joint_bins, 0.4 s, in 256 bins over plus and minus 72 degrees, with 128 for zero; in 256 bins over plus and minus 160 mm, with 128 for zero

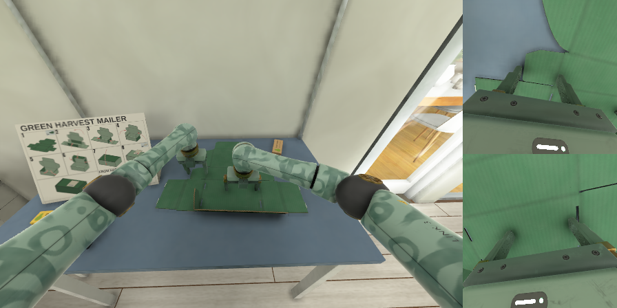R joints 80 11 -83 71 89 -97 90, 592 -42 16, 20 0 -98, 0 -100 0, 109. L joints 78 7 -52 37 81 -101 51, 677 154 25, 10 -6 -99, -5 -100 5, 70. Torso joints 258. Base. Head 0 39. Camera 184 0 524, 78 0 -63, 0 -100 0

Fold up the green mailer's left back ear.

128 128 128 128 128 128 128 255 129 127 128 125 127 130 126 163 128 128 128 128 128 128
